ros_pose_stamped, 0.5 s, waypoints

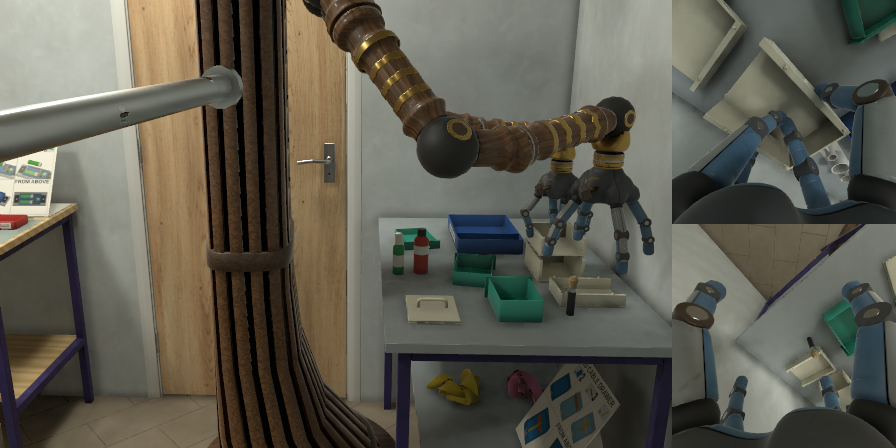R 658 -334 1020, 0 0 -100, 0 100 0, 195, tips 0 -110 179, 109 0 179, 0 109 179, -109 0 179. L 738 118 919, -1 1 -100, -100 8 1, 117, tips 0 68 178, 8 0 181, 0 -68 179, -4 0 181. Base. Camera 44 -1639 1460, 4 96 -28, 100 -4 -1
right_pose: {position: {x: 0.6575, y: -0.3338, z: 1.0197}, orientation: {x: 0.000, y: -1.000, z: -0.001, w: 0.001}}
right_gripper: {position: 0.1954}
right_thumb: {thumb_x: 0.0000, thumb_y: -0.1096, thumb_z: 0.1789}
right_index: {index_x: 0.1094, index_y: 0.0000, index_z: 0.1790}
right_middle: {middle_x: 0.0000, middle_y: 0.1094, middle_z: 0.1790}
right_ring: {ring_x: -0.1094, ring_y: 0.0000, ring_z: 0.1790}
left_pose: {position: {x: 0.7379, y: 0.1175, z: 0.9193}, orientation: {x: 0.680, y: -0.733, z: -0.004, w: 0.000}}
left_gripper: {position: 0.1165}
left_thumb: {thumb_x: 0.0000, thumb_y: 0.0682, thumb_z: 0.1783}
left_index: {index_x: 0.0077, index_y: 0.0000, index_z: 0.1815}
left_middle: {middle_x: 0.0000, middle_y: -0.0679, middle_z: 0.1788}
left_ring: {ring_x: -0.0044, ring_y: 0.0000, ring_z: 0.1811}
base: {forward: 0.0000, left: 0.0000, turn_left: 0.000}

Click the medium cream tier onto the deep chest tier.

right_pose: {position: {x: 0.6574, y: -0.3340, z: 1.0198}, orientation: {x: 0.000, y: -1.000, z: 0.000, w: 0.000}}
left_pose: {position: {x: 0.7370, y: 0.1153, z: 0.9165}, orientation: {x: 0.680, y: -0.733, z: -0.001, w: 0.002}}
left_gripper: {position: 0.1018}
left_thumb: {thumb_x: 0.0000, thumb_y: 0.0300, thumb_z: 0.1676}
left_index: {index_x: -0.0443, index_y: 0.0000, index_z: 0.1348}
left_middle: {middle_x: 0.0000, middle_y: -0.0137, middle_z: 0.1599}
left_ring: {ring_x: 0.0460, ring_y: 0.0000, ring_z: 0.1364}
